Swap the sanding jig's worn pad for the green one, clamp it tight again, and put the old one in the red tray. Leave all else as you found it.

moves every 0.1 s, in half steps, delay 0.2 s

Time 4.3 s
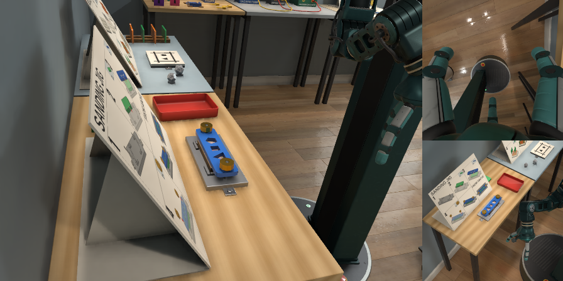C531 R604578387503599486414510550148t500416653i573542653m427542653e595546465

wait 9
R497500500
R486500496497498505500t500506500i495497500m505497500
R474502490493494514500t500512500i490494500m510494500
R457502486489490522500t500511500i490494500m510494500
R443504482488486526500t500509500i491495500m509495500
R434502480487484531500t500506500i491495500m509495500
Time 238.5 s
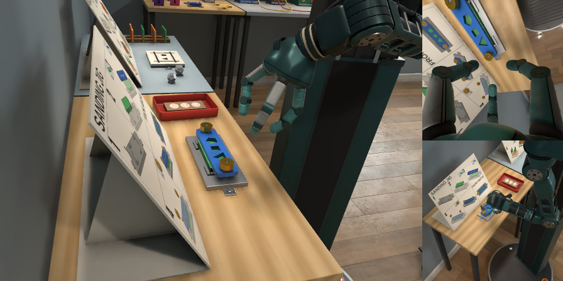C531 R529570390466594494565519426059t500462652i533519652m467519652e615526417

done
